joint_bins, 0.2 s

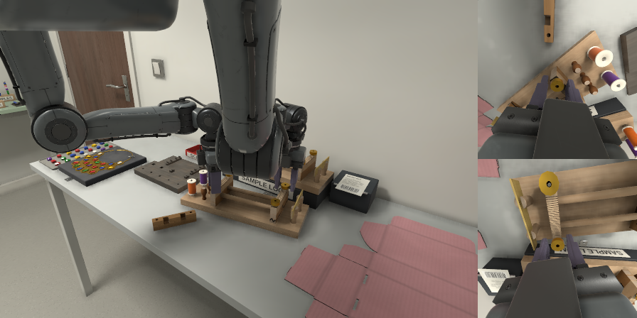R joints 15 -8 -22 70 37 -87 151, 490 -94 90, 0 0 -100, -26 96 0, 36. L joints -3 0 -19 93 -44 -92 -156, 359 73 90, 0 0 -100, 63 78 0, 36. Torso joints 620. Base. Camera -168 -400 503, 73 53 -42, 59 -81 1

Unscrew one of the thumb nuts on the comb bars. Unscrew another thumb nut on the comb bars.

128 128 128 128 128 128 128 0 128 128 128 128 128 128 128 1 128 128 128 128
